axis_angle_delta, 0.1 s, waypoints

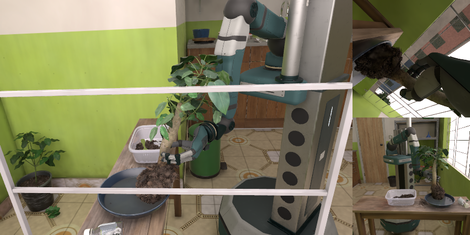R 71 623 145, 57 82 -2, -82 57 -5, 38, tips 15 20 124, 24 73 125, 6 73 125. Camera -433 998 509, 71 -60 -38, -66 -75 -4

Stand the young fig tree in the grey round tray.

position: 0.0 0.0 0.0; rotation: 0.12 0.94 -0.31 0.3; gripper: 2.5; thumb: 0.0 0.6 0.0; index: 0.0 -0.7 0.0; middle: 0.0 -0.7 0.0
